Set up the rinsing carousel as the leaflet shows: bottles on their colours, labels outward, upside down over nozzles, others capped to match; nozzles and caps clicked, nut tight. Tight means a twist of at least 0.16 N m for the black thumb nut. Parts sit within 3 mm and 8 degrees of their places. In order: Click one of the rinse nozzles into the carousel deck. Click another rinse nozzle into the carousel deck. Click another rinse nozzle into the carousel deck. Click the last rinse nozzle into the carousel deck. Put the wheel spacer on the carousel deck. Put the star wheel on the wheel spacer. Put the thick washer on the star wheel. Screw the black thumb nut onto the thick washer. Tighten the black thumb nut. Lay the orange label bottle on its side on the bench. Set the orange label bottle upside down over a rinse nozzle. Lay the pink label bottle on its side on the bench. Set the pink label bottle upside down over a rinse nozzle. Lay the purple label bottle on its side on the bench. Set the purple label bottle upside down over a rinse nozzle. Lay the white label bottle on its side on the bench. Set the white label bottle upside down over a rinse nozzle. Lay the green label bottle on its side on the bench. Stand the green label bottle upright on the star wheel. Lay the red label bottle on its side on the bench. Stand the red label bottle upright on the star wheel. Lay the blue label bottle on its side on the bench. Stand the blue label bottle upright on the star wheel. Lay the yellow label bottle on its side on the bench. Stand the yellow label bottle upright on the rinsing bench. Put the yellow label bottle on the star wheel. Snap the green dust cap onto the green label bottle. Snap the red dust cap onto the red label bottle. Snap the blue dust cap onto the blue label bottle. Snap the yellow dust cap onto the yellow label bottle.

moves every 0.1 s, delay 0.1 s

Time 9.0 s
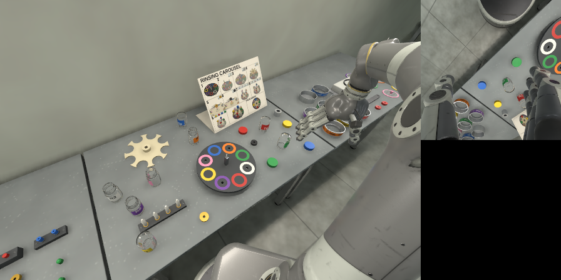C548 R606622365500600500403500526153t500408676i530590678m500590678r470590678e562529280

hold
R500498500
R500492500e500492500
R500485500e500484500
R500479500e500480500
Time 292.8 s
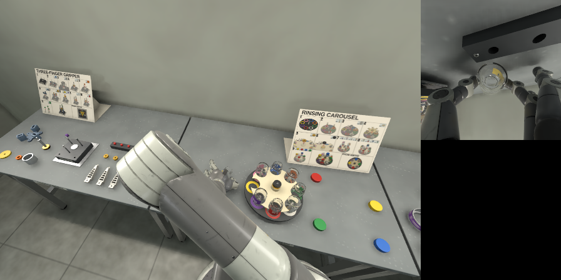C548 R519704371525569567414484548049t500463676i530596676m500535678r470595676e477566293

Rt500490500i500513493m500509500r500513493
Rt500492500i500520488r500519489
Ri500520487r500523486
Ri500515490r500516489
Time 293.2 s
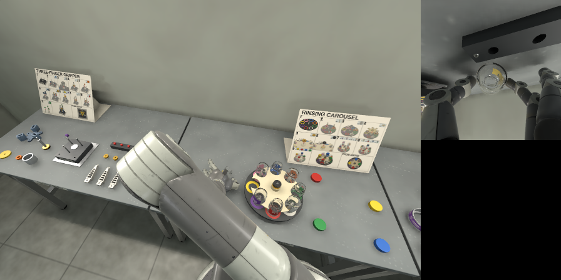C548 R519705371525570567414484548065t500455676i530609669m500543678r470608669e477566293

R501500500499500501500i500511491r500511491
R501499501493499505500i500508494r500506495
R501498502487498509500i500505496
R503497503485497510500r500503497
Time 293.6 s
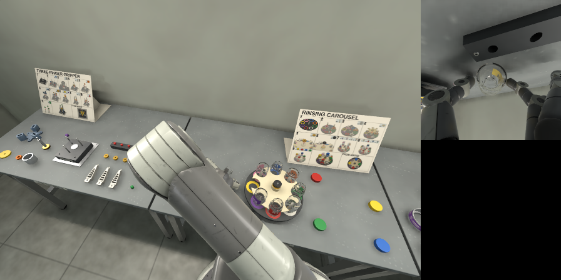C548 R519705371521575563414483549067t500454676i530623658m500544678r470620661e482563296

R502496503485497509500r500504496
R501496503485498509500
R502497503485498509500r500503497
R503498502486497509500
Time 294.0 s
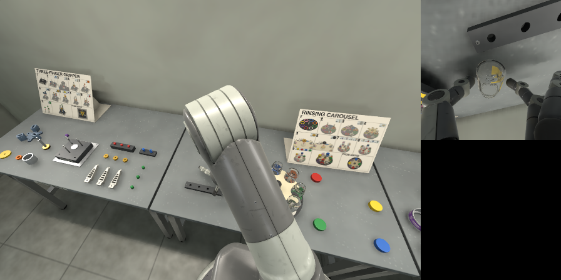C548 R519704372508589545415483549068t500453676i530625657m500544678r470620661e504551305

R502497502487497508500r500503497
R502497503487498508500r500503497
R501499503486498508500r500503497
R502499503486498509500
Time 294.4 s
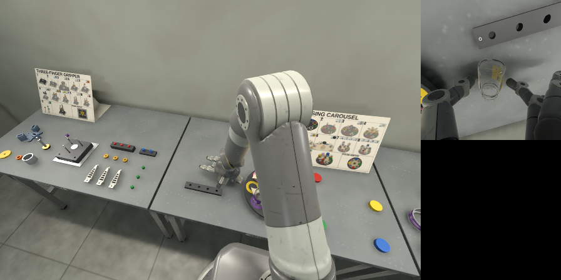C548 R520704372497596527415483550068t500453676i530624657m500544678r470618662e525547311

R502498503486498509500r500503497
R502499503485498510500
R502500503483497511500
R503501504481497512500
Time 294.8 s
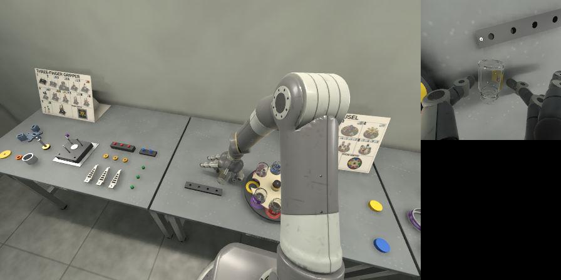C548 R520703373484598505415483550068t500453676i530624657m500544678r470616664e544550318

R502501504481497512500
R502501504481497512500
R502502504480497512500r500506495e519538524
R502503503480497512500e515542525
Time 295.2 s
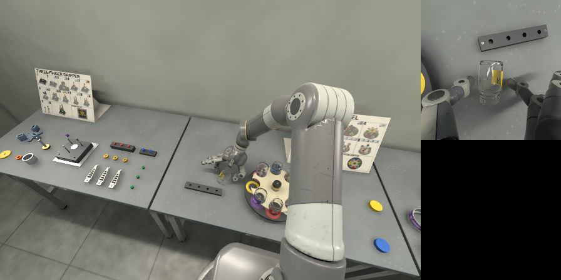C548 R520703374468592477416483551068t500453676i530624657m500544678r470616665e557562327

R501504503481497512500
R501503503482498511500r500505496
R502503502485498508500r500505496
R500503501489499506500r500505496
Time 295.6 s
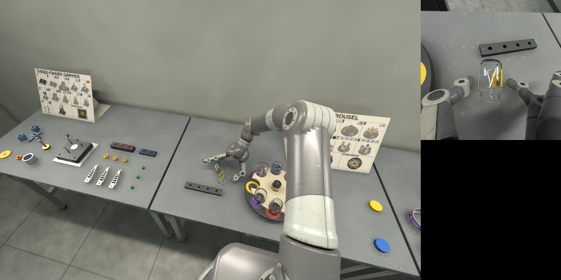C548 R521704374455576452416483552068t500453676i530624657m500544678r470620662e563581336

R499502500494499503500r500504496
R500501500498500501500
R500500500499500501500
hold
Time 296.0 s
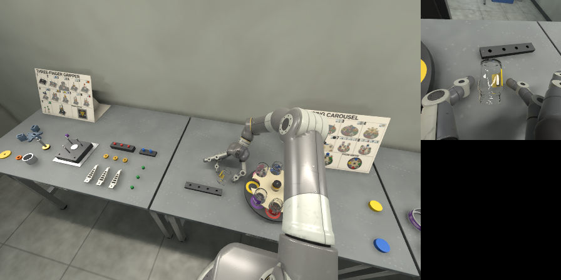C548 R521705374453570446416484552068t500453676i530624657m500544678r470624658e564589340

R500500500
hold
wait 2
Rt500505500m500495500
hold
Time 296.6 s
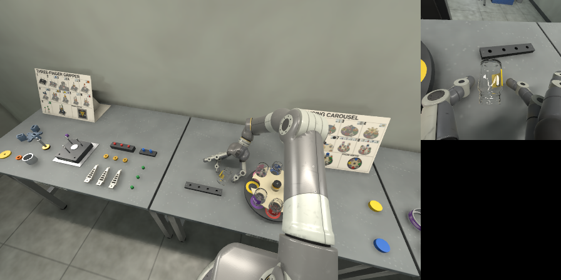C548 R520705374453569446416484552068t500453676i530624657m500544678r470624657e564590340

Rm500495500
Rt500505500m500495500
Rt500505500m500495500
Rm500495500
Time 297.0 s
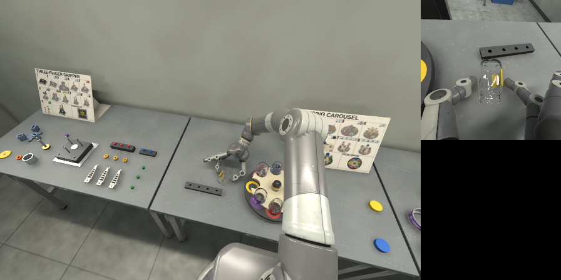C548 R521705374453569446416484552056t500459676i530624657m500538678r470624657e564590340

Rt500505500m500495500
Rt500505500m500495500
Rt500505500m500495500
Rt500504499i500499501m500492498r500499502
Rt500509498i500496504m500484495r500494505
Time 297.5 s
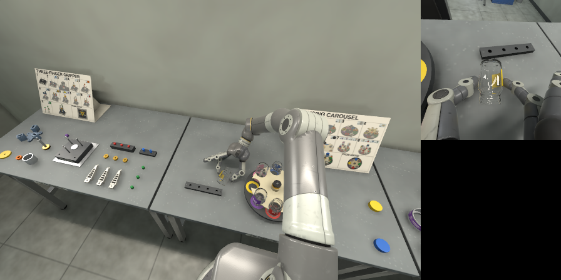C548 R521705374453569446416484552048t500463676i530624657m500534679r470624657e564590340

Rt500514496i500492507m500476492r500493506
R499496499504501497500i500491507m500478493r500490508
R498490497512501493500t500515496i500492506m500477493r500493505
R497485496518501490500i500492506r500495503
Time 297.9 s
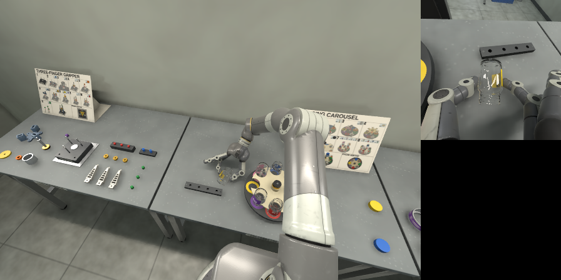C548 R520705374454572448416484552045t500464676i530618663m500532677r470614666e563587339

R498486496521501488500i500492505r500498501
R498489497522501487500i500492505r500501499
R498490497522501487500
R498491496522501486500i500493504
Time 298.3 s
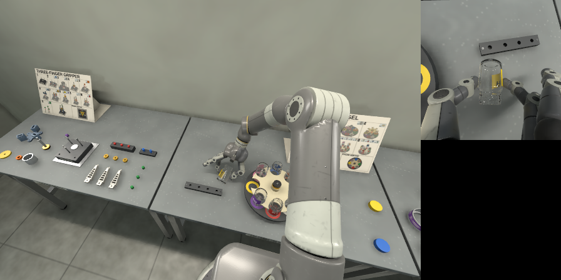C548 R520700373467590473414484549045t500464675i530608670m500532677r470604673e557564328

R499493496521501485500i500493504r500505497
R498495497520501486500
R498497498517501488500i500495502
R499498498514501490500
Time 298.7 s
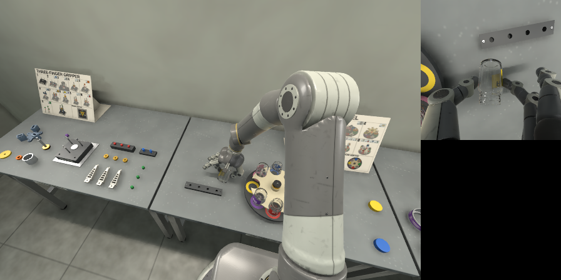C548 R519697372487599504412487546045t500464675i530601674m500532677r470605672e544548315

R498499499512501491500
R498499499511501492500i500497501
R499500499510501493500
R499500499509501493500
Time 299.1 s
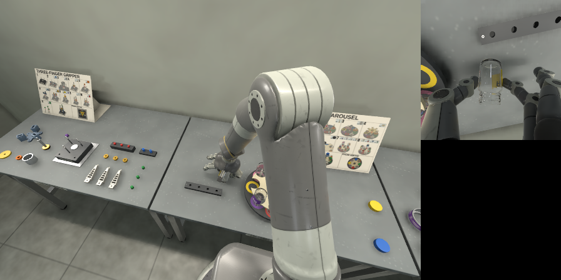C548 R519696372501597525412489545045t500464675i530596675m500532677r470608670e524543306

R499501499509501493500
R499501499509501493500
R499501499508502493500
R499501500508502492500
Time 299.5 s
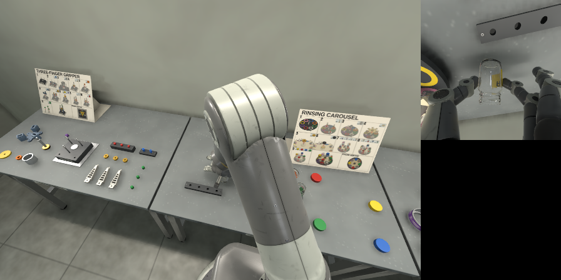C548 R519696371509593535412491546045t500464675i530595676m500532677r470608670e510545300

R499503499509502492500
R499503499511502491500
R499504499512502490500
R498504499512502490500
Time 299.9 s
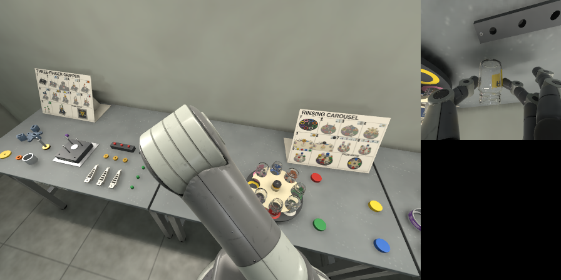C548 R518697371520586547412494548045t500464675i530595676m500532677r470608670e487553290

R499505500512502490500
R499507500511502491500
R499507500508501494500
R500504501504500496500
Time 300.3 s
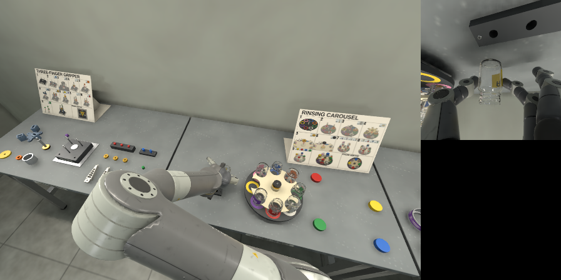C548 R518699371532574559413497550045t500464675i530595676m500532677r470608670e464572275

R501502501
hold
hold
Rt500509498m500486497
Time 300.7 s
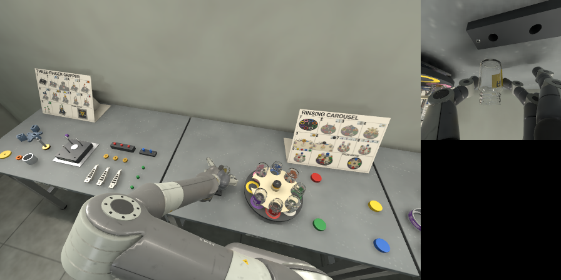C548 R518700371534571562413498550045t500464675i530595676m500532677r470608670e460578271

Rt500501500m500498500
Rt500499500m500501500
Rt500497500m500502500
Rt500496500m500503500
Rt500494500i500505497m500506500r500503498
Rt500492500i500516492m500509500r500508494
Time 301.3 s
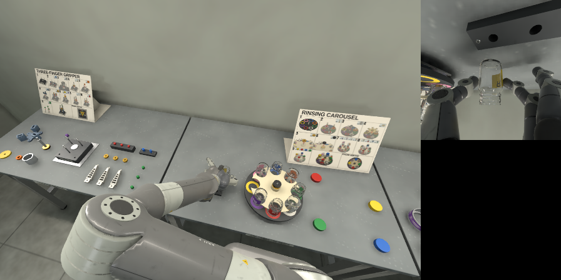C548 R518700371534571562413498550051t500461676i530595676m500535678r470608670e460579271

Rt500494500i500517491m500507500r500507495
Ri500520487r500513490
Ri500515489
R500499500498500502500i500512491
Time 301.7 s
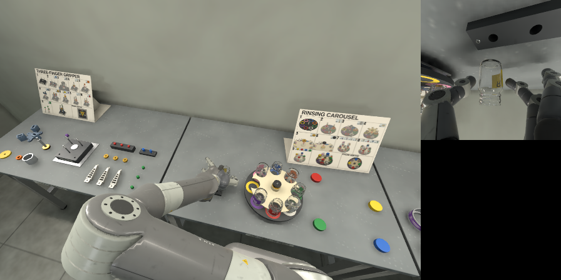C548 R518700371534571562413498550065t500455675i530612667m500543678r470615666e460579271

R500495501492501505500i500507494r500505496
R502493501488501507500r500505496
R502491502487501509500
R501491502486501509500i500504496
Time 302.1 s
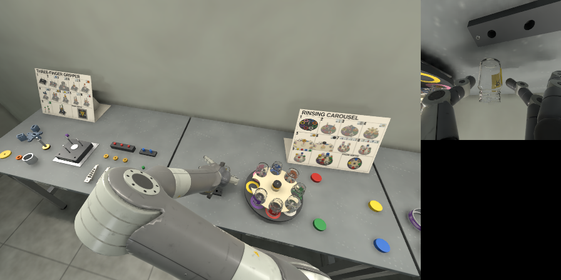C548 R518698371530578554414498551066t500455675i530622659m500543678r470623659e469566279

R502491502487501508500i500505496
R502491503488502508500r500502498
R501492502487502508500i500504496
R501492502487502509500i500501499
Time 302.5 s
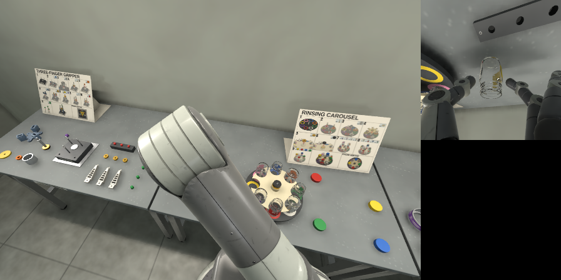C548 R519695371521590538415497553066t500455675i530624658m500543678r470623659e493550293

R502492503487502509500
R502492502487503509500
R501492502487503509500r500503497
R501494502488503510500e532500515
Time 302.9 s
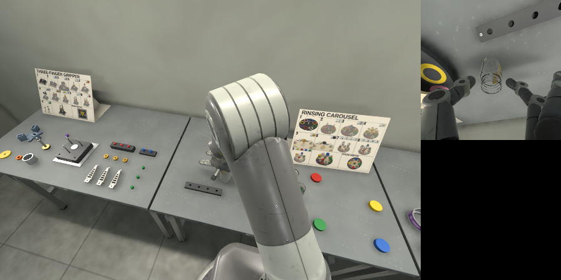C548 R519692372511597520418498556066t500455675i530625657m500543678r470623659e515544302

R501496502490505509500e524503514
R500499501491505507500e518504513
R500500500494503505500
R501501500
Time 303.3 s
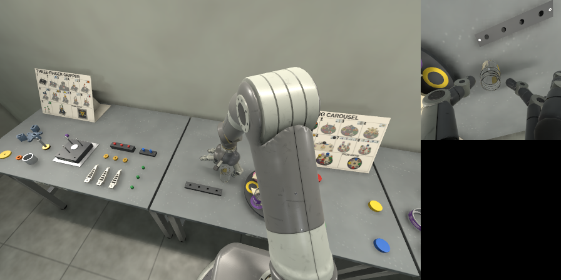C548 R519690372500600504421497562066t500455675i530625657m500543678r470622659e525544307

R501500500499501501500
hold
hold
Rt500501500m500499500r500502498
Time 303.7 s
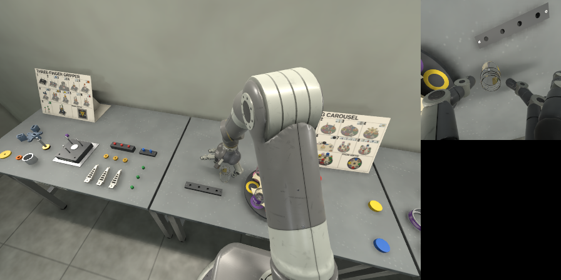C548 R519690372497600502422497563066t500455675i530625657m500543678r470622659e527545308

R499500499t500505500m500495500
R497500499
Rt500505500m500495500
Rt500505500m500495500
Rt500505500m500495500
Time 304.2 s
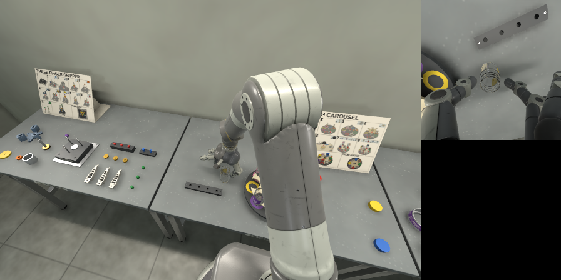C548 R519690372497600502422497563057t500458676i530625657m500539678r470621660e527545308

Rt500505500m500495500
Rt500505500m500495500
Rt500505500m500495500
Rt500505500m500495500
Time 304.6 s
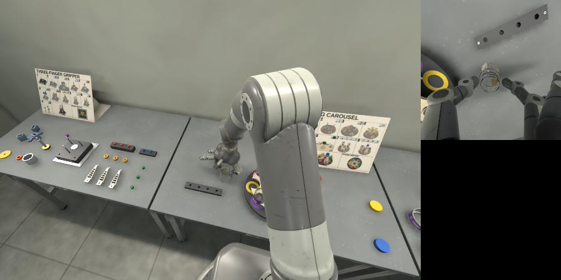C548 R519690372497600502422497563047t500463676i530625657m500533678r470621660e527545308

Rt500505500m500495500
Rt500504500m500495500
R501498500500499500500t500501500m500497499
R505487497500495500500t500505498i500496503m500490497r500501499
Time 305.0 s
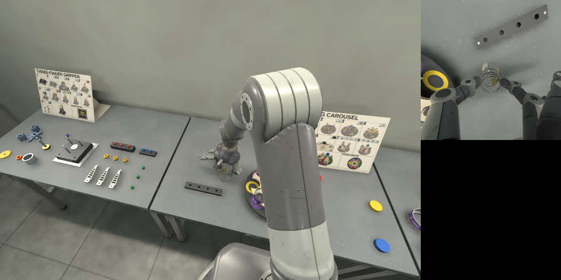C548 R519690372497600502422497563039t500468676i530625657m500529678r470621660e527545308

R512475493500490500500t500510497i500493506m500484495r500497503
R525469486500483500500t500511497i500493506m500483495r500493506
R537468479500478500500t500512497i500492506m500483495r500491506
R544469476500476500500i500492506r500492506
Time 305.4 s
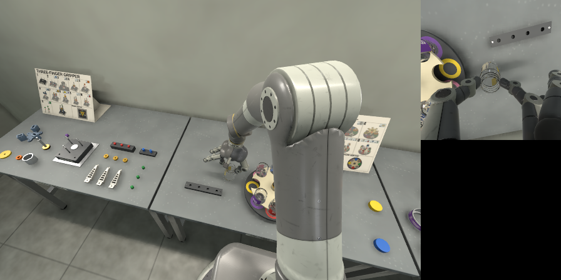C548 R527679368497600502411496546036t500468675i530618662m500527678r470617664e532539301

R545471475499475500500i500492506r500493505
R542476476499477499500i500492505m500483495r500492505
R537482479499480499500i500492505r500494504
R524494486499486500500i500492505
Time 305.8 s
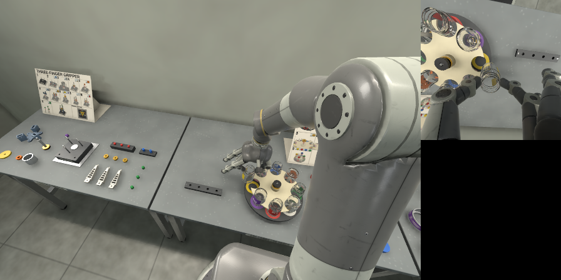C548 R545667357497600501401496511036t500468675i530608669m500528678r470607671e544530287

R513505493499493500500i500492505r500496502
R505507498499498499500i500493504r500498501
R502503500
R501501499i500498500r500497501
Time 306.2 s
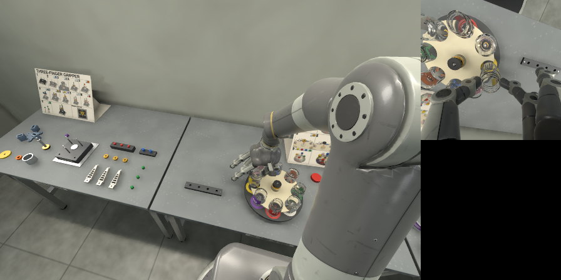C548 R550668354497600500400497501036t500469675i530600675m500528678r470603673e547529284

hold
Ri500498501
Ri500496501r500496502
R500499500500499500500
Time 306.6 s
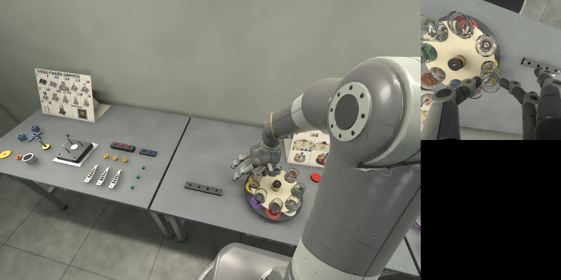C548 R550669354497600500400497502036t500469675i530598675m500528678r470600674e547529285

Rr500496502
hold
hold
R500501500
R500502501
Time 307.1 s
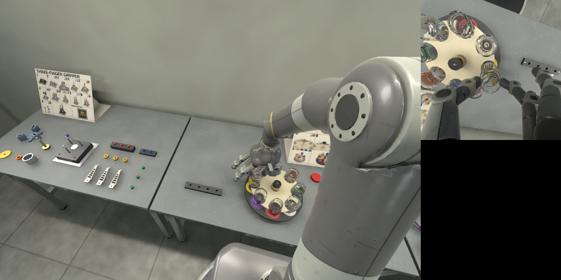C548 R550668354497600500400497501036t500469675i530594676m500528678r470596676e547529284

R500504500
R500505500
R500505500
R500505500
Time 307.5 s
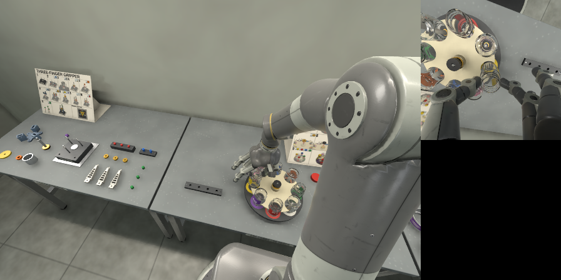C548 R550670354497600500400497501036t500469675i530594676m500528678r470596676e547530286

R501506500
R501506500
R500505499
R500505499
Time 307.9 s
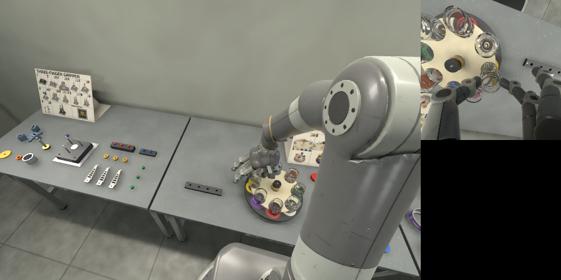C548 R551673354497600500400497501036t500469675i530594676m500528678r470596676e547530288

R500505500
R500505500e496502504
R501505500
R500506499
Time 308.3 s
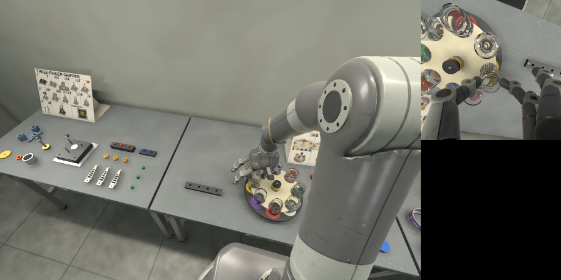C548 R551675354497600500400497501036t500469675i530594676m500528678r470596676e546531289

R501506500
R501505500
R500505500
R500505499
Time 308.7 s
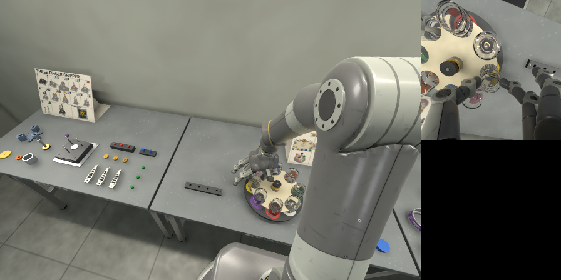C548 R551678354497600500400497501036t500469675i530594676m500528678r470596676e546532291

R501505500
R501505500
R500503500
hold
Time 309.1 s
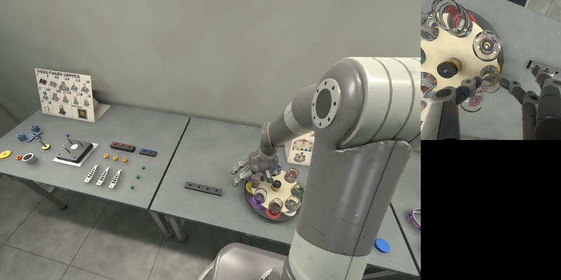C548 R551680354497600500400497501036t500469675i530594676m500528678r470596676e547533293

hold
R500501500t500507498m500490497r500499500
Rt500501500m500498500r500499500
Rt500499500m500501500r500501500
Rt500497500m500502500r500501500
Rt500496500m500503500
Rt500494500i500506498m500507500r500505497
Rt500486500i500518491m500515500r500516491
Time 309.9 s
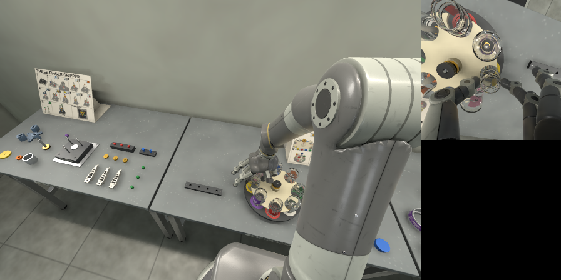C548 R551680354497600500400497501042t500465676i530594676m500531678r470596676e547533293

Rt500489500i500518490r500520487
Ri500516490r500516490
Rt500496500i500514490r500514489
Ri500511492r500510492
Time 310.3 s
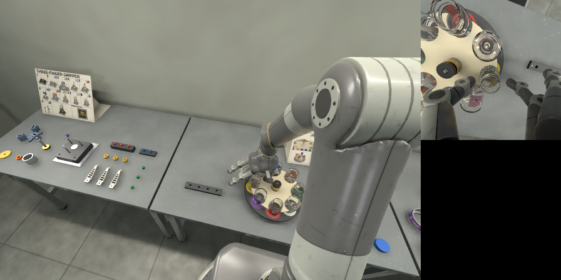C548 R551680354497600500400497501067t500454676i530613666m500544678r470615664e547533294

Ri500509493r500507494
R500494500500501500500r500504497
R500480499500503500500
R506469496500508500500
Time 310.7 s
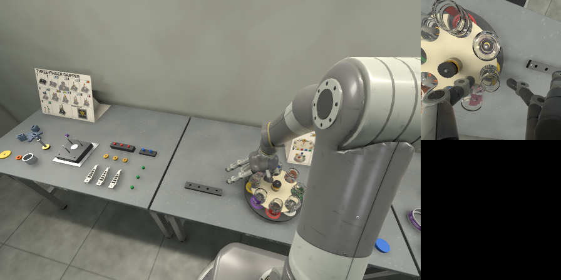C548 R551678354497600500400497502068t500453676i530624658m500545678r470625657e546533292

R518467489500517500500
R531474482500526500500
R543487476499534500500
R549497471499539500500
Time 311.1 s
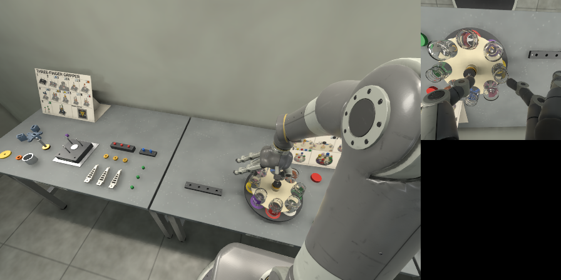C548 R561665348497600502406497533069t500453676i530624657m500545678r470625657e547527280

R550500471499539500500
R550500470499539500500
R550502469499539499500
R549507471499539499500
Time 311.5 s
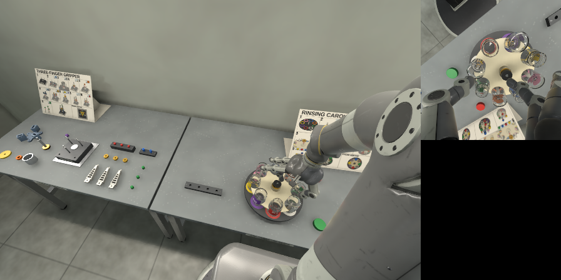C548 R583665335498600503442497581069t500453676i530624657m500545678r470625657e551526273

R548515472499538499500
R546524474499535499500
R542532476500532499500
R538538478500529499500
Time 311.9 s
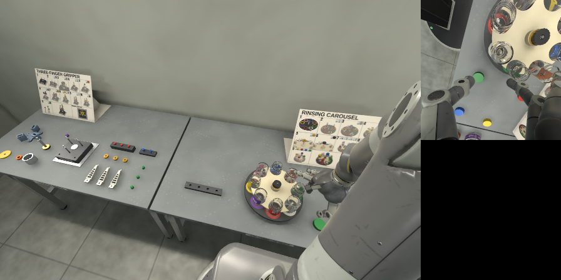C548 R604673322499600502496498600069t500453676i530624657m500545678r470625657e557527277

R534541480500526499500
R528538484500521499500e527521531
R517530489500513499500
R508520495500505499500
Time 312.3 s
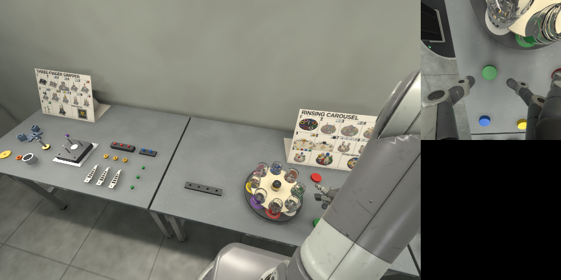C548 R618690314500600502533498595069t500453676i530624657m500545678r470625657e569535292

R503510499500502499500
R501504501
hold
hold
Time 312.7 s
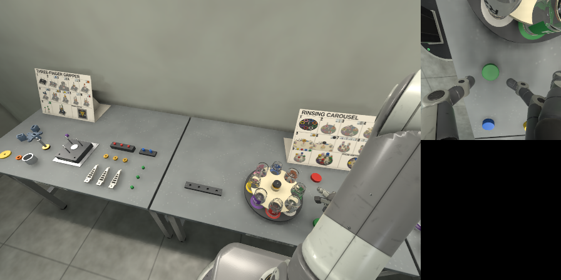C548 R619694313501600502536498593069t500453676i530624657m500545678r470625657e573539295

hold
R499512500t500505500m500495500
R499524501
R500526501t500505500
R500522501t500505500m500495500
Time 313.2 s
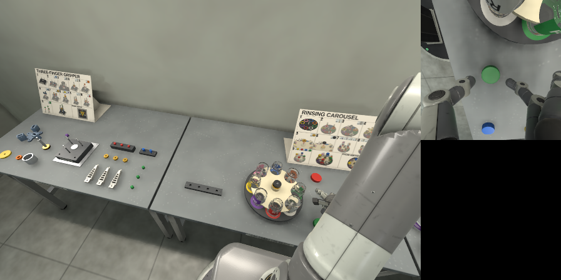C548 R619700314501600502535498593063t500456676i530624657m500542678r470625657e577542298

R500514500t500505500m500495500
R500508500t500505500m500495500
Rt500505500m500495500
Rt500505500m500495500
